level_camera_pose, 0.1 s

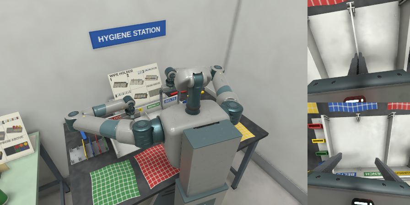R 96 834 1102, 0 100 0, -96 0 -28, 128. L -192 949 937, 0 100 0, -89 0 -45, 3. Base. Camera 982, -2 60 80, 100 4 0
R524709525500600500404500472128 L452737484500600500411500455003 B500500500

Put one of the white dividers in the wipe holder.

L452738484500600500411500455000
